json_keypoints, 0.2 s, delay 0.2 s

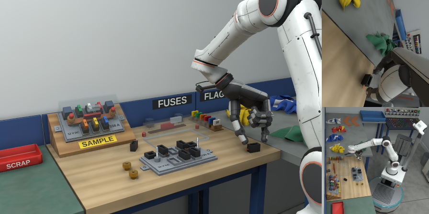R 138 -464 47, -18 47 -87, -90 -43 -5, 30, tips 21 31 177, 21 103 178, 9 62 105, -14 57 94, -30 55 85. Base. Camera 310 536 415, 12 -96 -26, -99 -12 -2
{"arm": {"points": [158.9, -520.4, 151.3, 160.3, -453.6, 48.5, 115.3, -474.7, 46.2], "thumb": [21.3, 31.2, 176.7], "index": [21.3, 102.8, 178.2], "middle": [8.9, 61.8, 105.2], "ring": [-13.9, 57.1, 93.9], "little": [-30.0, 55.3, 84.7]}, "base": [0.0, 0.0, 0.000]}

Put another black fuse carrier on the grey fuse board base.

{"arm": {"points": [159.0, -520.5, 133.5, 155.2, -455.5, 30.6, 118.9, -472.6, 29.0], "thumb": [21.4, 37.9, 176.7], "index": [21.4, 94.2, 178.3], "middle": [8.7, 61.4, 105.2], "ring": [-14.0, 57.2, 93.8], "little": [-29.7, 55.2, 84.8]}, "base": [0.0, -0.1, 0.000]}
